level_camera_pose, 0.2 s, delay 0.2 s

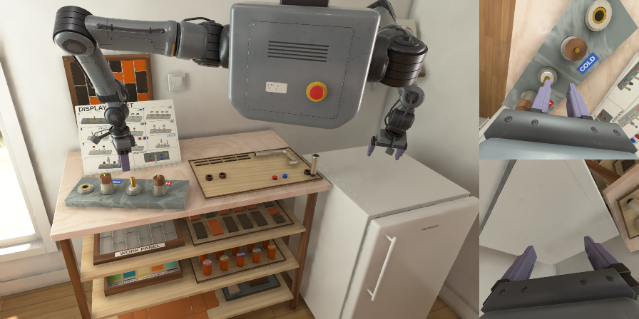R 594 577 1144, 11 88 46, -97 0 23, 94. L -409 628 1067, 0 100 0, -49 0 87, 32. Base. Camera 766, 2 48 88, 100 -4 0
R648644536511588546403500523094 L398657517500600500451500587032 B500500500

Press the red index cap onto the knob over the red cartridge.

R649644536 L423658523500600500458500591032
